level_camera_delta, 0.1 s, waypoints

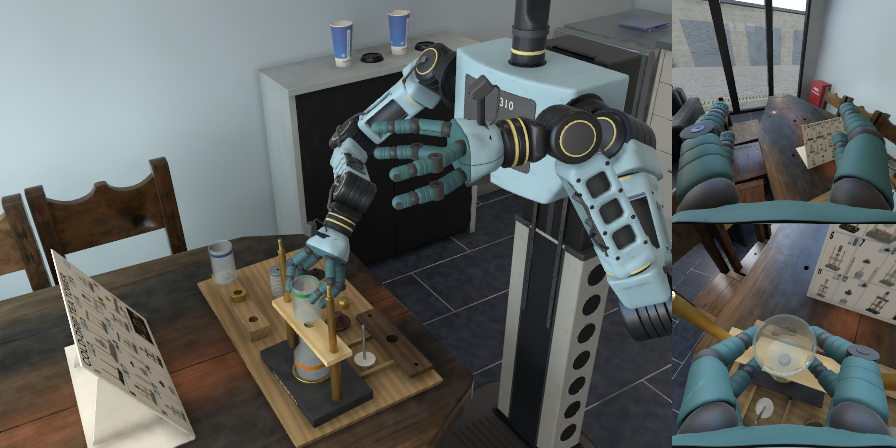R -100 757 1010, -46 70 -54, -77 -1 64, 44, tips 19 -30 130, 19 30 131, -19 31 131, -19 -30 131. L 49 347 723, -99 7 -11, -11 -2 99, 112, tips 19 66 131, 19 -66 131, -19 -66 131, -19 66 131. Base. Camera 992, -3 51 86, 100 6 0

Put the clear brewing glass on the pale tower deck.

R501500502500500500486t500510498i500484497m500484496r500516496 L500500501500501500500i500500500 B500501500
